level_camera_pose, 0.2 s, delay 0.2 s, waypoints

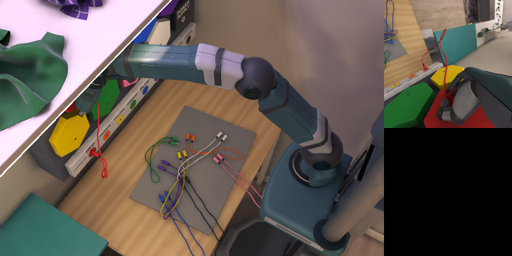R -290 915 716, -26 71 66, -46 51 -73, 14, tips 17 27 106, 17 67 107, 6 43 73. Base. Camera 1493, 1 83 55, 100 -1 0
R427729429474571566454551427014t500500500i500500500m500500500 B500500500

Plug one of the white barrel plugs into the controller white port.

R431726425474571566454551427023t499492500i499508500m500500501
